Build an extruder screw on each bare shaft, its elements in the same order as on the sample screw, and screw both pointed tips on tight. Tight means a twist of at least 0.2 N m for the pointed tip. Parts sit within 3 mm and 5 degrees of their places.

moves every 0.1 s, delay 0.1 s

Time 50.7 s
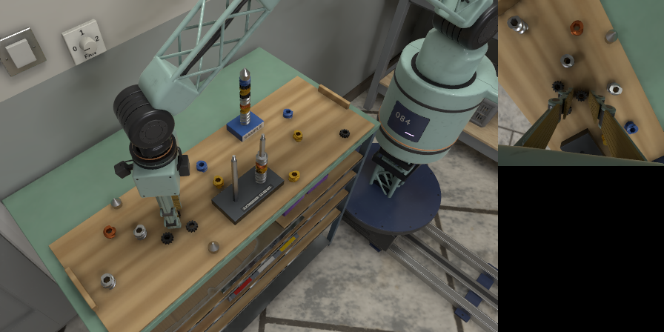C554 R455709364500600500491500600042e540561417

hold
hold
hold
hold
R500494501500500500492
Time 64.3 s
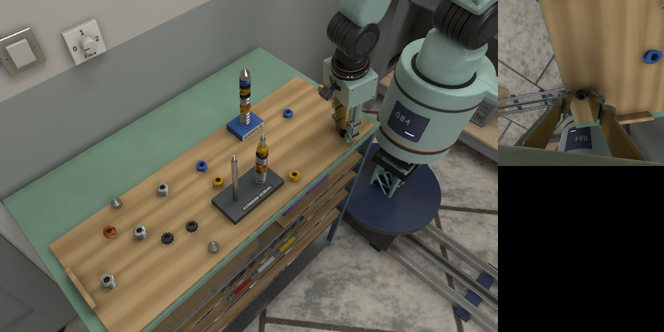C554 R572708433516598508459500591042e585511444

hold
R499501500500500500479
hold
hold
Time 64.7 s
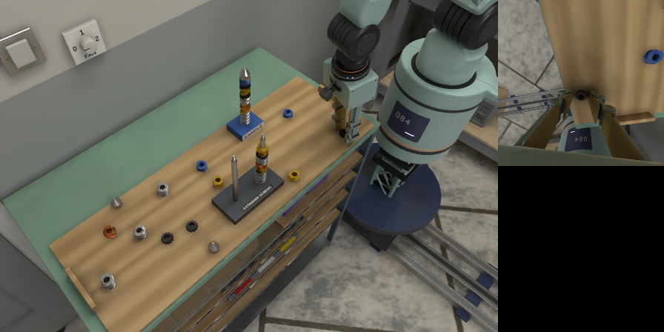C554 R572708433516598507459500591041e585511444

hold
R500498500
R499490499
R497479498500500500492
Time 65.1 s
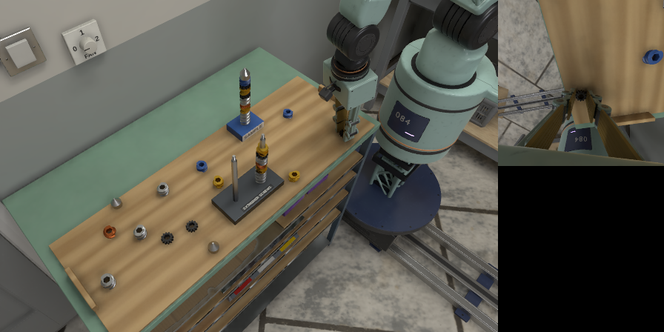C554 R572708433516598507459500591028e585511444

R488468492500498500500
R478463484500496500500
R471461479500494499500
R467464477500493499500
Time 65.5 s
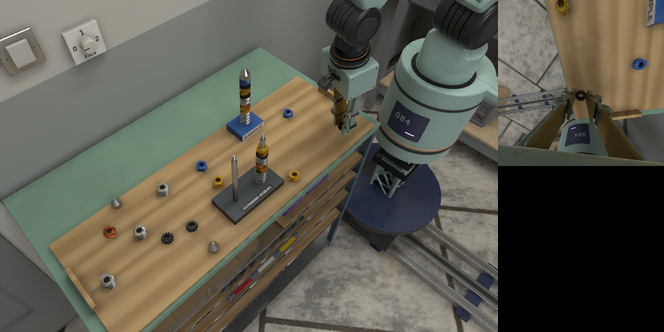C554 R567696430515599507456500590028e595505450

R465466475500494500500
R464468474500494500500
R463470473500494500500
R462471473500495500500
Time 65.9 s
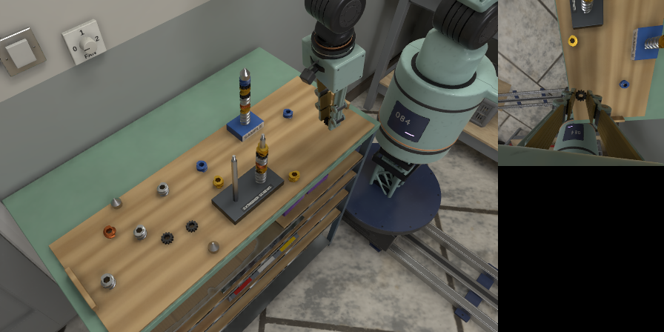C554 R553681420515598509448500585028e599503451

R461472473500495501500
R461472473500494501500
R461472472499494501500
R462473473500494500500
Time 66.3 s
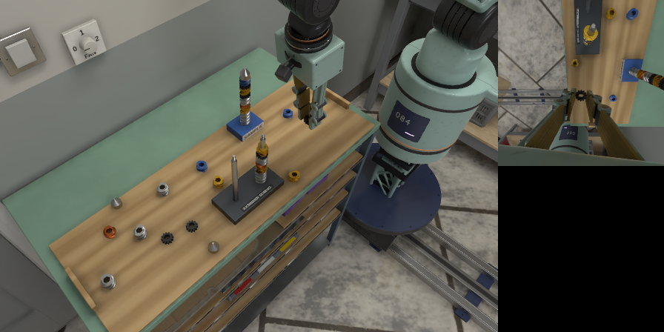C554 R537668409514598511441500581028e596505448

R461475472500494501500
R460479472500494501500
R462487473499495501500
R466496476499496501500
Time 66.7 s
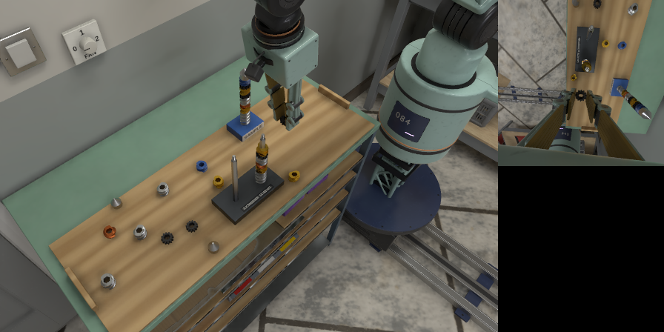C554 R521657397514598512435500576028e590509443

R475502482499497501500
R484503488499497501500
R492502494
hold
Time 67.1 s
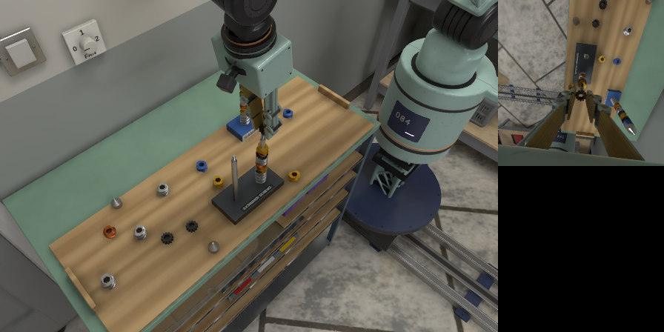C554 R510656389514598512431500572028e582515437

hold
hold
R500506500
R500512500500499500500
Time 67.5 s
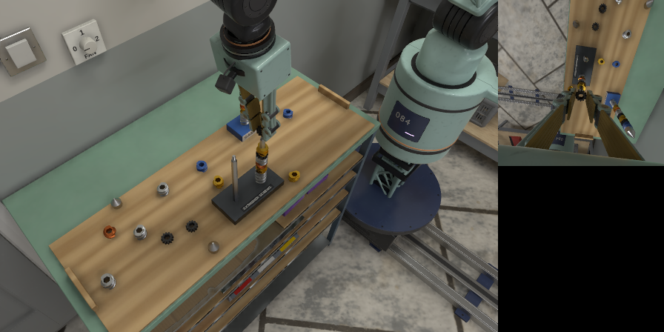C554 R509656389512599512431500572028e583515437

R500516500
R500516500
R500517500500498500500
R501518500500496500500
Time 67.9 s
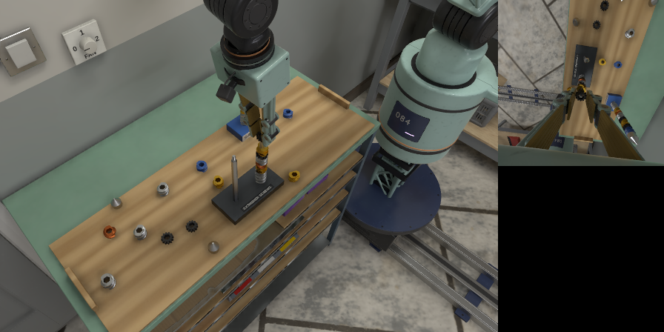C554 R509662389513598512430500571028e580516436

R500516500500496501500
R500511500500497501514
hold
hold
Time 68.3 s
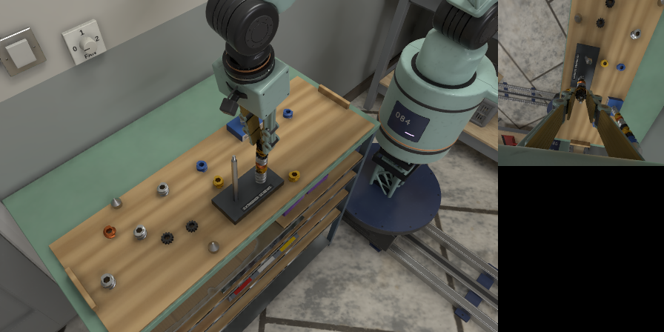C554 R509669389512598513426500568028e578518434

hold
hold
hold
R507498508
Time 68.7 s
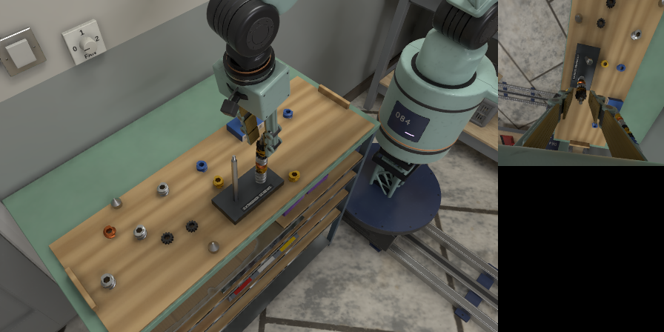C554 R509669389512598513426500567042e578518434

R515496518
R523497531499501501500
R525502540499502501500
R521513546498504501500
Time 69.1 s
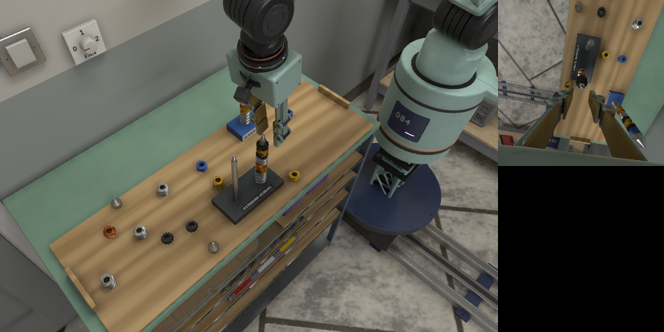C554 R516668398511599512427500568042e583514439

R516522548498505502500
R512527548498505502500
R513527548498505503500
R512527548498505503500
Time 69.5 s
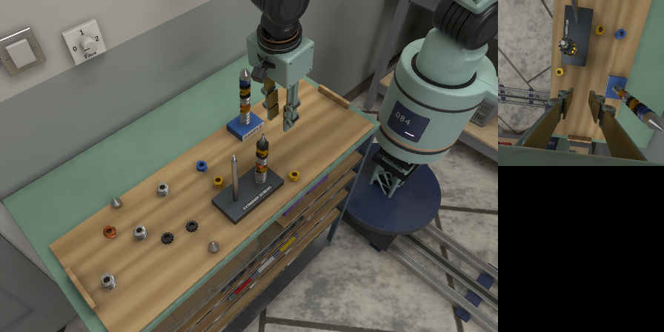C554 R523678418508599507431500573042e587508450

R513527547498505503500
R512526547498505503500
R513526547499505504500
R512524542499504504500
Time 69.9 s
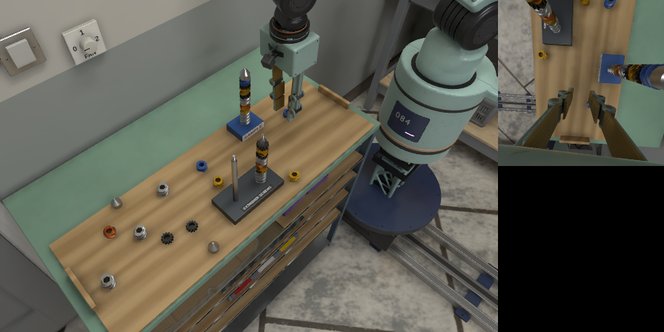C554 R528689438504600501437501578042e586507459

R510521536500504503500
R507514527
R504509517501502501500
R502504507
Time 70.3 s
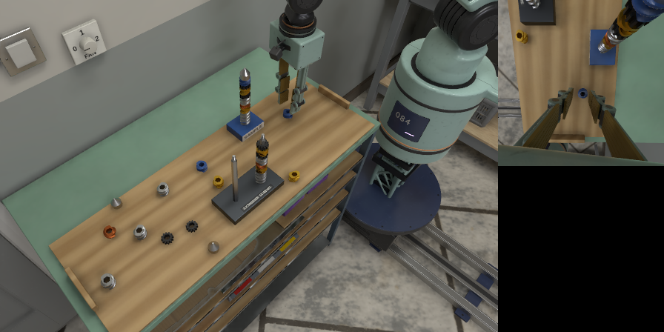C554 R532697452500600499441501581042e582507467

R501502502
hold
R499500500
hold
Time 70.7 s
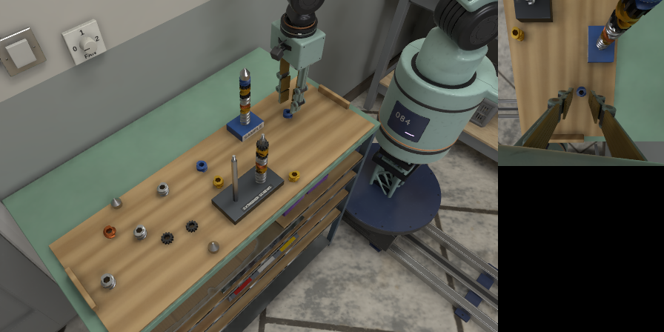C554 R532698453500600500442500581042e582508467

hold
R500512500
R500523500
R499526500
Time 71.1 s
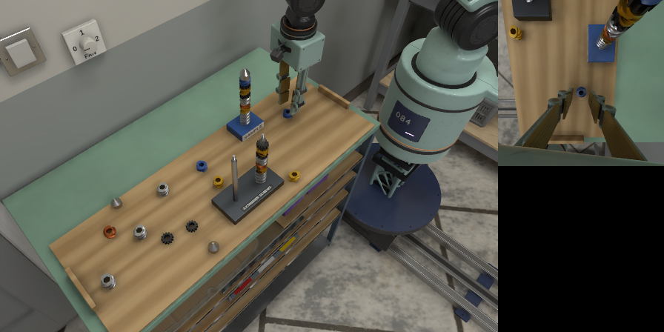C554 R532701453500600500442500581042e580508467

R500519500
R500510500
hold
hold
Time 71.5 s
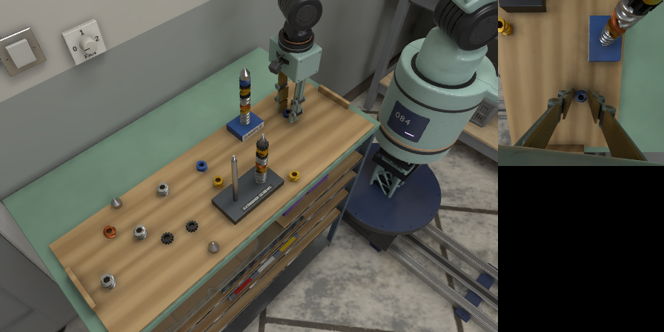C554 R532708453500600500442500581042e572513464

R500499500500500500480
hold
hold
hold
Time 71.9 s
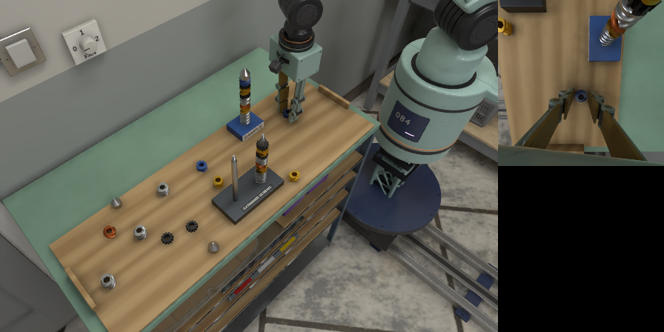C554 R532708453500600500442500581033e572513464

hold
hold
R500498500500500500492
R500489499
R499478496
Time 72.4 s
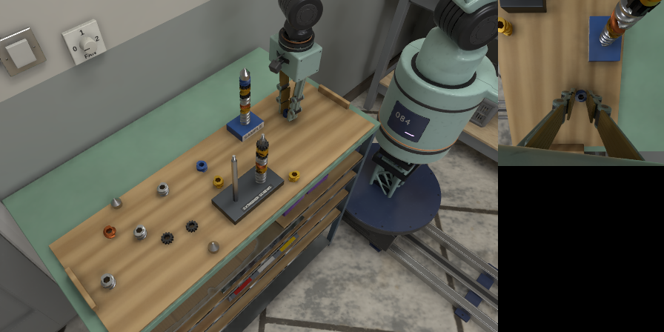C554 R532707453500600500442500581028e572513465

R495467484500499500500
R489461471500498500500
R487460463500497499500
R486461461500497499500
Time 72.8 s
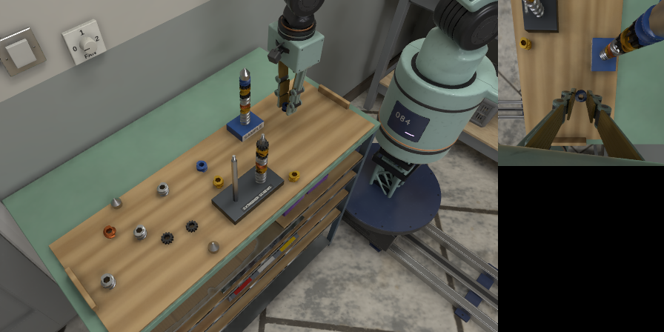C554 R529693445500600501440499580028e583507464

R486461460499497500500
R487461460498497500500
R486461460498497500500
R486462460498498499500
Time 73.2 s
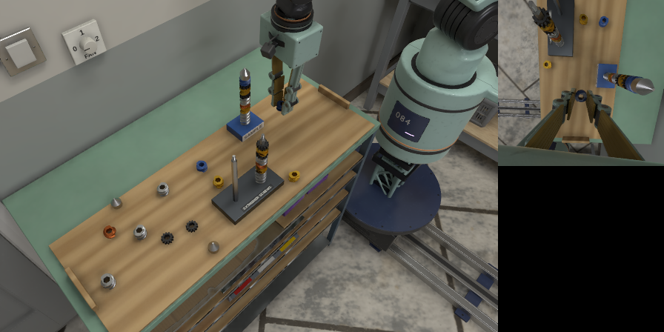C554 R523676429499600501437499578028e593503460

R485463458499498499500
R485465457499497500500
R484469454499496500500
R484475453499497500500
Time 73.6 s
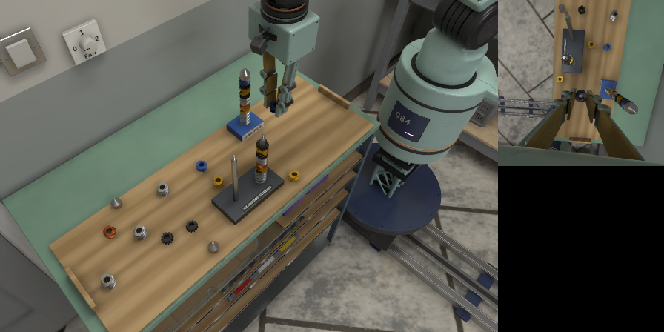C554 R517661411500600502434499575028e598502456

R484487454498497500500
R485497458498497500500
R488502468
R493503479
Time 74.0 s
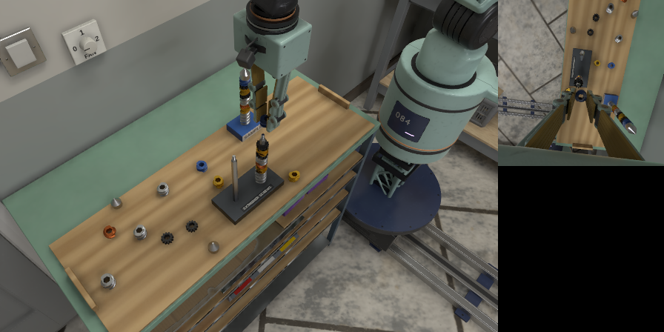C554 R511655393501600502431499572028e594506448

R496502490
hold
hold
hold
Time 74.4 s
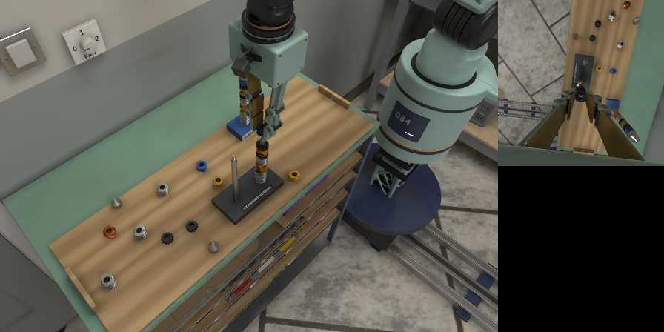C554 R510656389500600500431500572028e592508445

R500506500500498500500
R500513500500497500500
R500518500500497500500
R500517500500497500500
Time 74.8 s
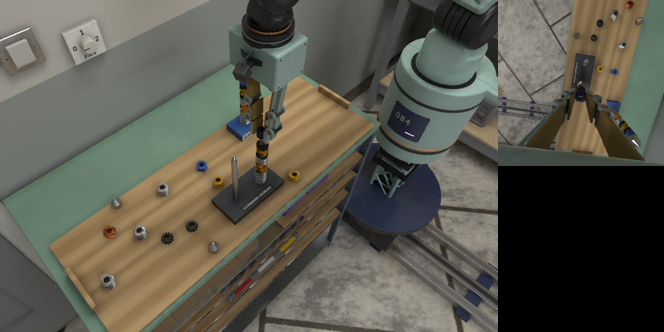C554 R510660389500600500429500570028e591508444

R500514500500497500500
R500510500500497500514
R500506500
hold
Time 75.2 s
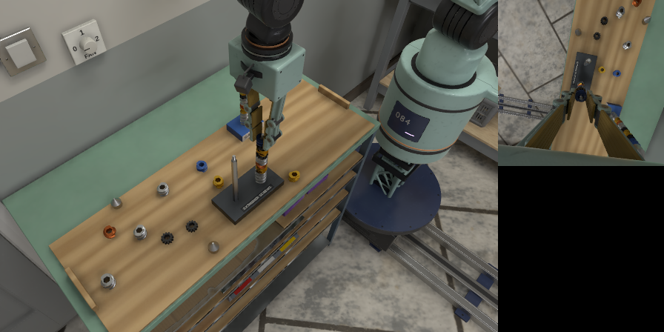C554 R510665389500600500426500567030e588510442

hold
hold
hold
R493495492
R484490483
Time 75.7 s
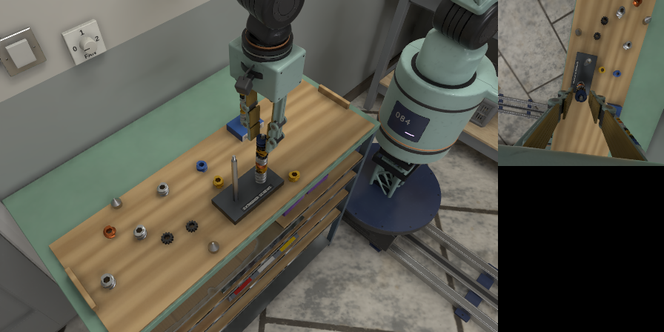C554 R509665389500600500426500567042e588510442

R474484473
R467481467500501500500
R460485465500503500500
R455495468500506501500
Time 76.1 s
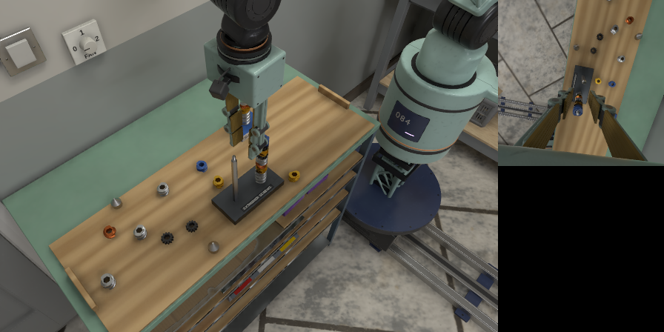C554 R498658378501600501427500568042e583514437

R451511479499509501500
R452523492499510501500
R454534503498509501500
R458539509498507502500
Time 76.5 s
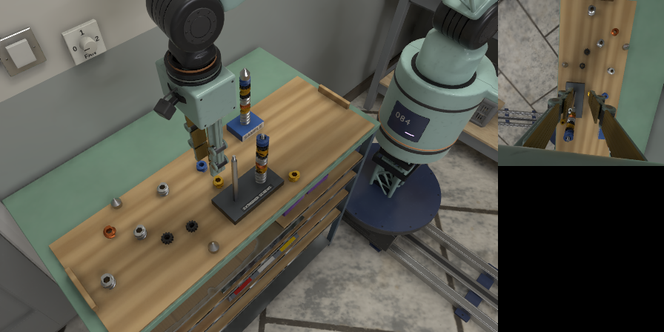C554 R478663371502600502436500577042e568527429

R460541514499507503500
R461542515499508503500
R462542516499509502500
R463541517499509502500
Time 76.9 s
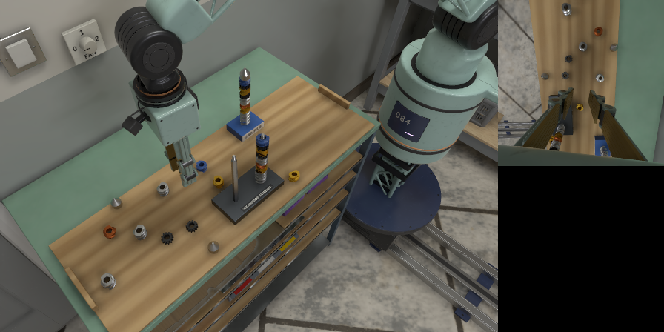C554 R462680376502600501445501583042e553540428

R465538515500508502500
R470533513500506503500
R477525509500504503500
R486515506499503502500
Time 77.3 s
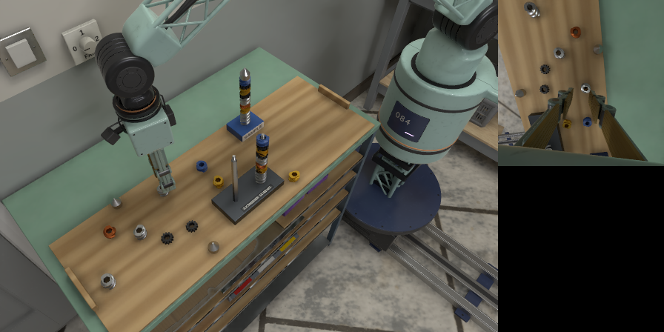C554 R448696382502600501454500589042e540553428

R493507503500502502500
R498503502500501502500
hold
hold
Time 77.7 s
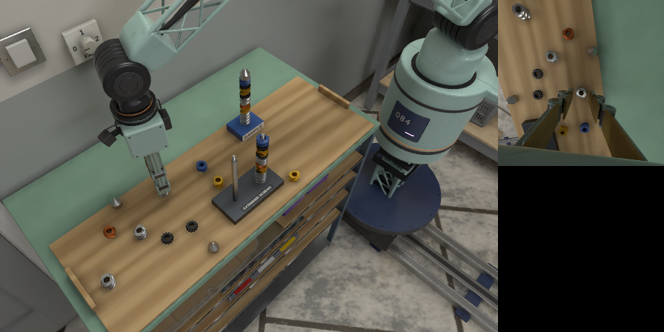C554 R446698383501600500456500590042e537556429

R500511500
R500522500
R499525500500501500500
R500518500
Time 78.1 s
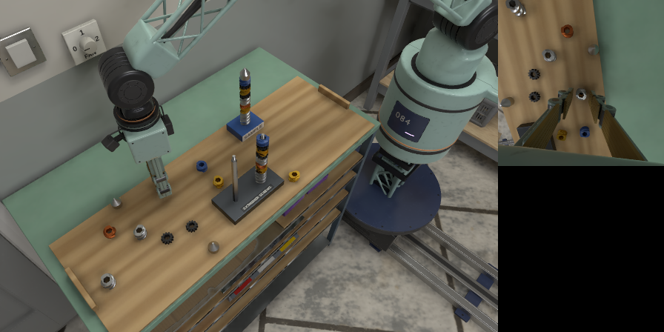C554 R445704383500600500456500590042e536558428

R500509500
hold
hold
R500499500500500500479
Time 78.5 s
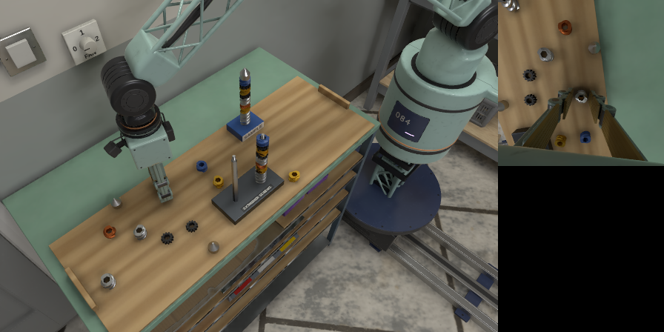C554 R445708383500600500457500590042e534560427

hold
hold
hold
hold
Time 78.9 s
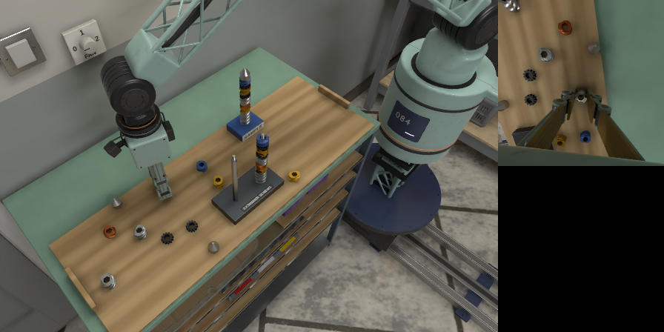C554 R445708383500600500457500590028e534560427

hold
R500499500500500501492
R501489500
R504477500500500500500
R513463498500497499500
R523457495500495499500
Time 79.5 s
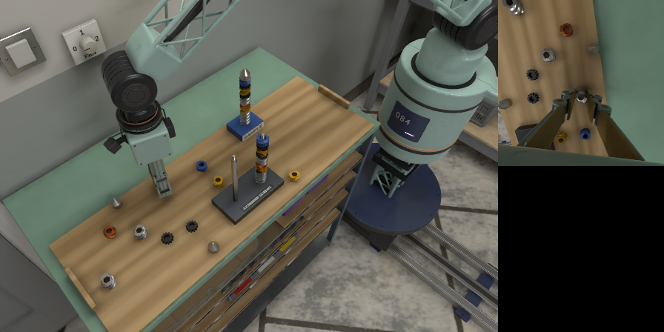C554 R446703383499600500457500590028e537557428

R530452494501493500500
R532452494501493499500
R532453494501493498500
R532454494501494497500
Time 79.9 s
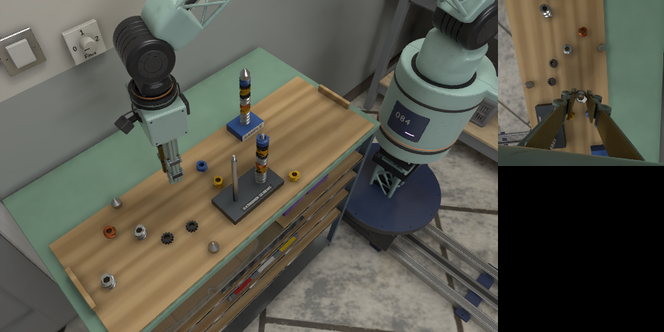C554 R457684381498600499449499586028e549542430

R533454493501494498500
R534456493501494498500
R537459493500492498500
R540465492500491498500
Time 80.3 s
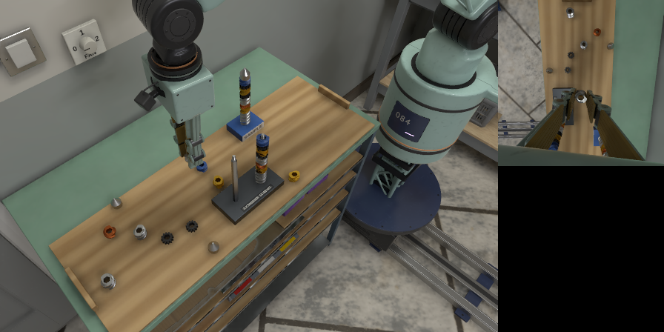C554 R471665378498600500441499581028e563528433

R542478492501492498500
R540492492501494498500
R531501493501496498500
R521502496500497498500
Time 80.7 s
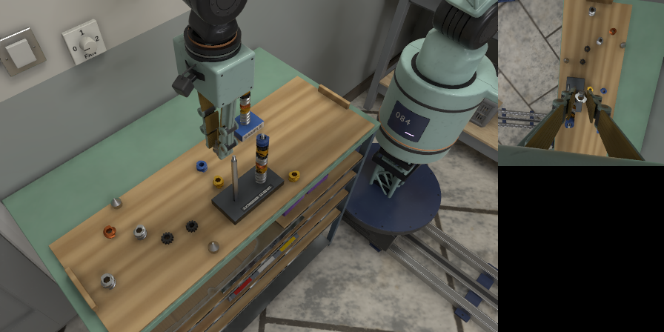C554 R488655375498600500432499574028e577518435

R509502498
R503501500500500498500
hold
hold
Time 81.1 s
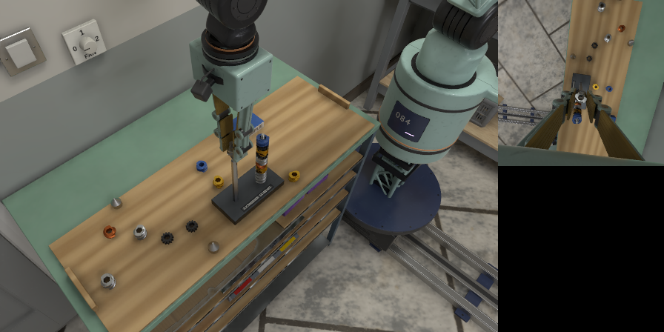C554 R494656374499600500431500572028e580517434

R500506500500499500500
R499513500
R499518500
R500520500
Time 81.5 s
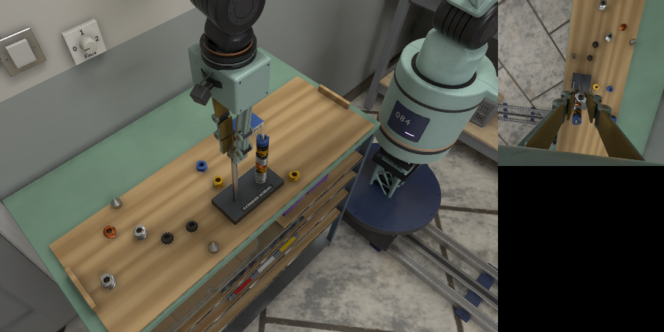C554 R493658374500600500430500572028e578518434

R500528500
R500537500
R500546500
R500550500
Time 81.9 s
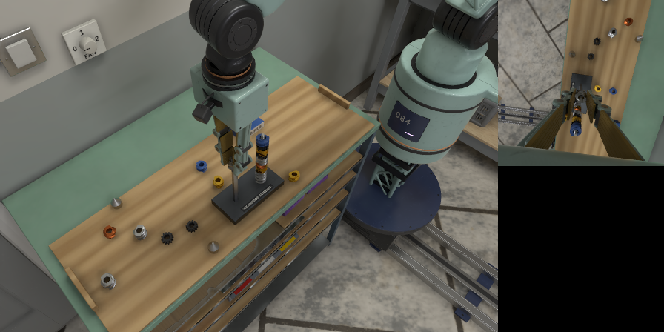C554 R493670374500600500430500572028e574522431

R500551500
R500547500
R500540500
R500533500
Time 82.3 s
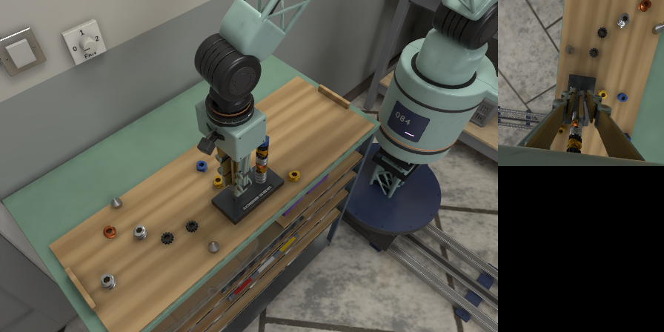C554 R493691374501600501430500572028e566530425

R500522500
R500514500500499500513
R500506500
R500503500500500500500
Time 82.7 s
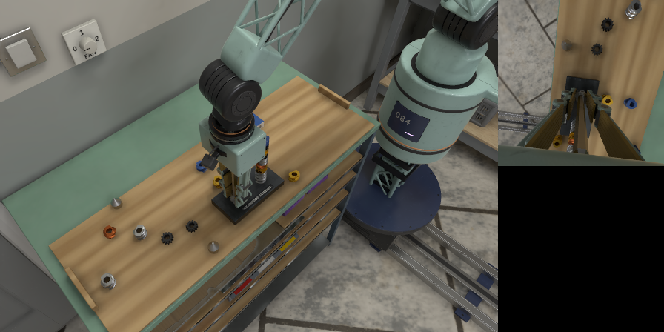C554 R493702374500600500430500571030e562535422

hold
hold
hold
R493495493
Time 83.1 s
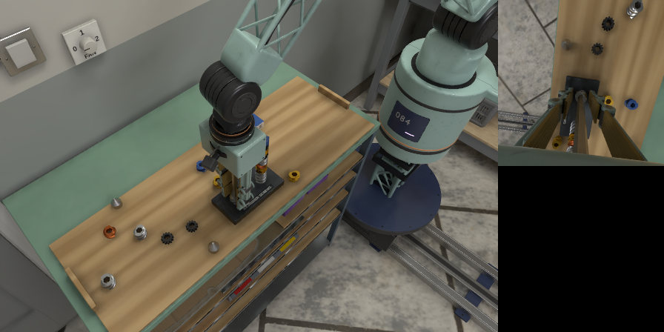C554 R493703374500600500430500571041e562535422

R484490485
R474484475
R467482470
R458486472500504500500
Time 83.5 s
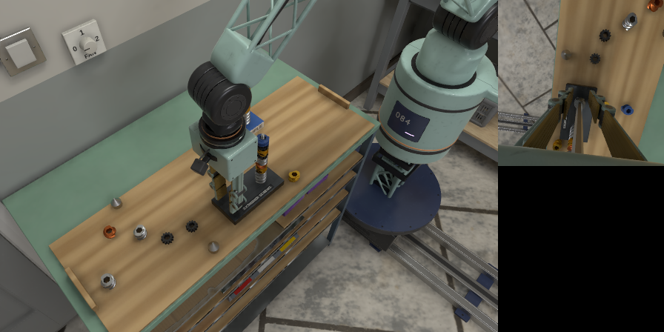C554 R487699368500600500430500571041e560538420

R451495478500507501500
R446501484499510501500
R445504487499511501500
R443506489499512502500
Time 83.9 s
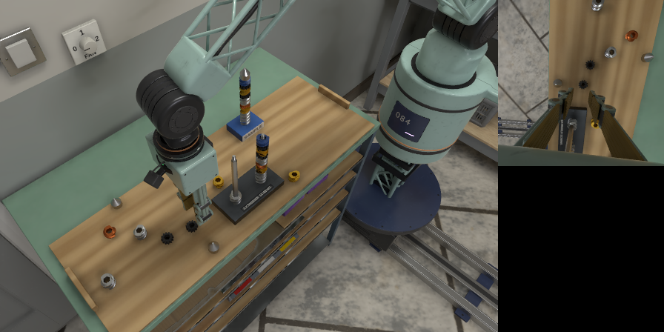C554 R468695358501600501436500577042e550550415

R445508489499511502500
R450506490498510502500
R457506491498509503500
R469504494499507503500
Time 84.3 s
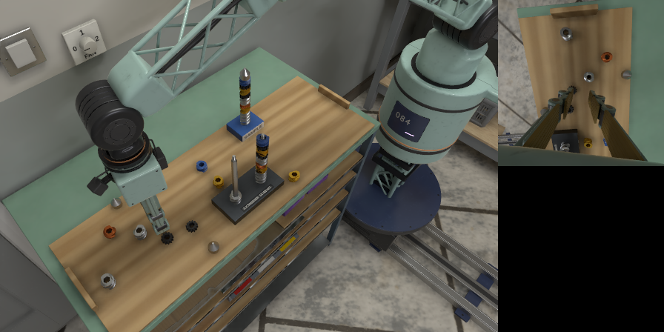C554 R446697354502600501450500586042e536570412

R479503496499505502500
R489502498
hold
hold
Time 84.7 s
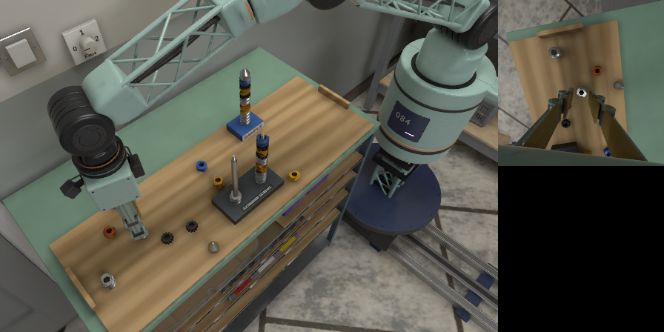C554 R436698352502600500457501590042e531580411

R500511500
R499522500500499501500
R499525500
R500518500
